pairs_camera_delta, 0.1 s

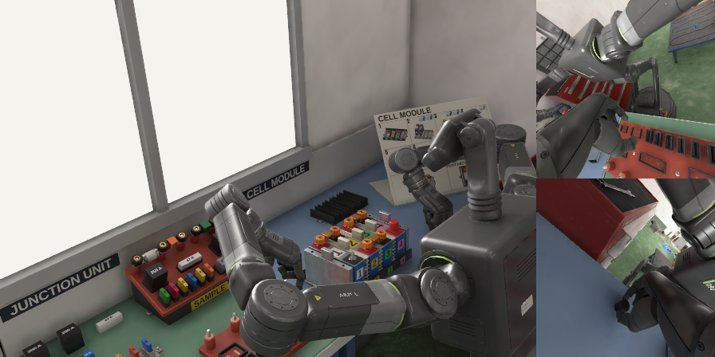R 487 143 1645, 8 91 41, 76 21 -61, 8, tips 15 32 124, 15 66 125, 6 43 73, -10 40 65, -21 39 58. L 35 236 1217, 8 91 42, -99 4 12, 20, tips 15 -22 124, 15 -71 126, 7 -43 74, -10 -40 66, -22 -39 59. Base. Camera 1724, -8 -91 -41

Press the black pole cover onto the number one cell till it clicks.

R: position x=+0 y=+0 z=+0 grip=-8 thumb thumb_x=+1 thumb_y=+11 thumb_z=-3 index index_x=+2 index_y=-10 index_z=-3 middle middle_x=+0 middle_y=+0 middle_z=-3 ring ring_x=+0 ring_y=+0 ring_z=-3 little little_x=+1 little_y=+1 little_z=-3 | L: position x=+0 y=+0 z=+0 grip=+1 thumb thumb_x=+0 thumb_y=+0 thumb_z=+0 index index_x=+0 index_y=+0 index_z=+0 middle middle_x=+0 middle_y=+0 middle_z=+0 ring ring_x=+0 ring_y=+0 ring_z=+0 little little_x=+1 little_y=+0 little_z=-1 | base forward=+0 left=+0 turn_left=+0.0
